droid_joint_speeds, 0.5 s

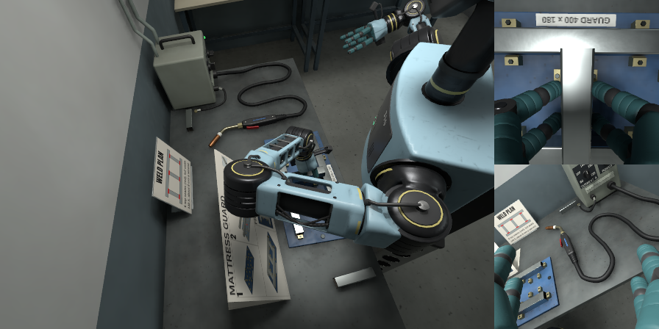R joints -41 19 82 114 -68 90 -124, 247 -510 1090, 84 37 -40, 19 -88 -43, 112, tips 19 -66 131, 19 66 131, -19 66 131, -19 -66 131. L joints 90 9 -120 112 -90 52 -142, 253 -35 878, -22 -12 -97, -50 87 0, 24, tips 19 20 130, 19 -20 130, -19 -20 130, -19 20 130. Torso joints 768. Base. Camera 226 446 1668, 27 -47 -84, -93 -36 -9

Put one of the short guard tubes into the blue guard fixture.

[0.00, 0.00, 0.00, 0.00, 0.00, 0.00, 0.00, 0.00, 0.000, 0.000, 0.000, 0.000, 0.000, 0.000, 0.000, 0.000, 0.000, 0.000, 0.000, 0.000, -0.03, 0.00, -0.02, -0.04, -0.01, -0.02, -0.03, 0.91, 0.000, 0.000, 0.000, 0.000, 0.000, 0.000, 0.000, 0.000, 0.000, 0.000, 0.000, 0.000, 0.000, 0.000, 0.000, 0.000]
